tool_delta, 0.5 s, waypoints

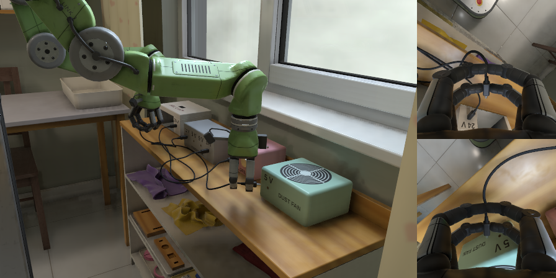R 83 385 758, 0 100 0, 12 0 99, 0, tips 18 -6 129, 18 5 130, -18 11 129, -18 -12 129. L -222 379 1183, -14 99 9, -89 -16 43, 0, tips 18 6 129, 18 -5 129, -18 -11 129, -18 12 129. Base. Camera 436, 0 33 94, 100 -1 0

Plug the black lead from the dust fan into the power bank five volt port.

R491488512500500434500t500513490i500478483m500478484r500522484 L555392491492487561500t500486490i500522483m500523484r500477484 B500500500
